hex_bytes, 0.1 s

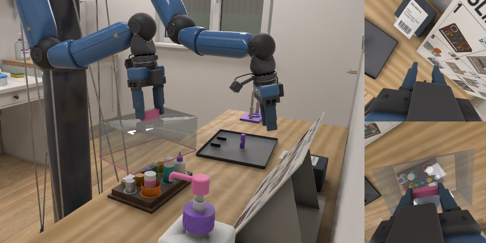R -79 264 919, 11 99 -10, -68 0 -74, 60. L 265 302 974, 21 98 2, 5 1 -100, 37. Base. Camera 517, 1 30 95, 100 -4 0

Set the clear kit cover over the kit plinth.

7B076287881280173477D8008008008008008009B7800800800
